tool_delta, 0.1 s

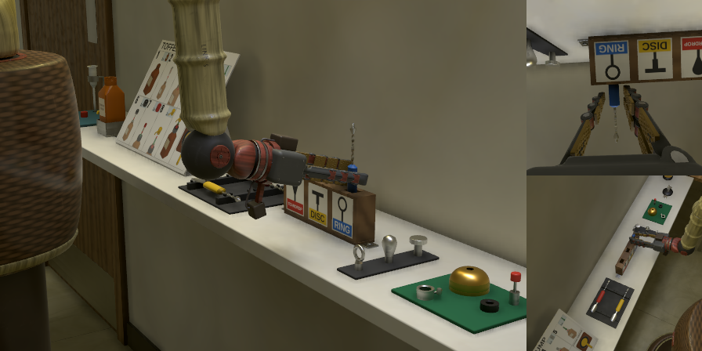R 141 366 1404, 83 26 50, -51 -1 86, 38. Camera 482, 0 25 97, 100 1 0

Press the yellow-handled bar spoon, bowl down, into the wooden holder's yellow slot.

R500500500
